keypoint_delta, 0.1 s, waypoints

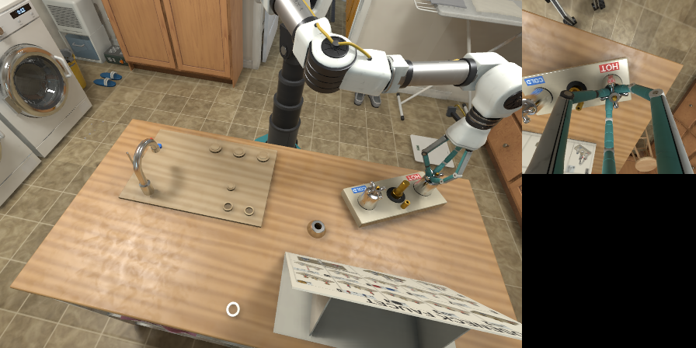R 536 595 448, 3 100 -3, 91 -4 -42, 13, tips 0 -5 198, 16 10 198, -13 8 199. Base. Camera 698, 4 81 59, 100 -5 0

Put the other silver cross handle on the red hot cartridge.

R500500500511499495488500506t500502499i489496497m511498497 B500500500
